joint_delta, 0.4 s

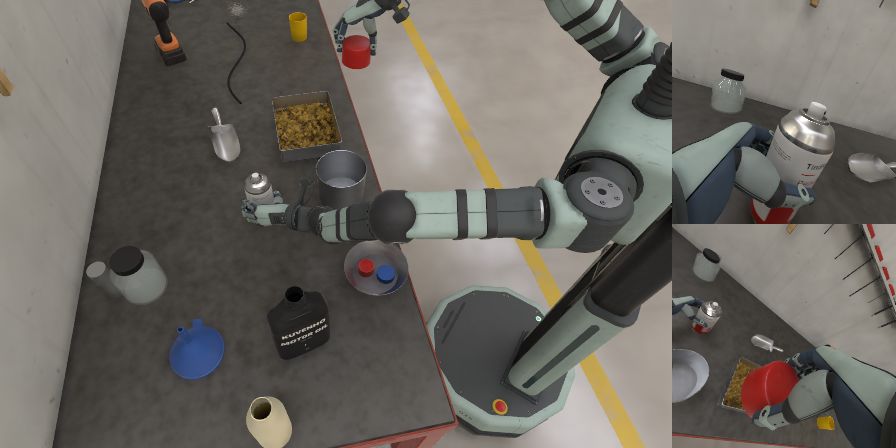R joints 124 -5 76 44 70 -16 -55, 618 31 368, 1 -1 -100, 94 35 0, 60, tips 13 4 106, 17 77 107, 3 75 105, -11 76 102. L joints 91 35 30 71 -17 40 28, 708 318 78, 80 -48 -36, -51 -86 0, 62, tips 13 -3 105, 17 -80 107, 3 -76 105, -11 -76 103. Torso joints 787. Camera 161 775 910, 34 -48 -81, -83 -56 -1

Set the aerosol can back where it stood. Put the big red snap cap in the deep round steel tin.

R421524522655437620583485t501530498i500486501m500488498r500500500 L546576442616409530423502t500500500i500499500m500498500r500497500 T499
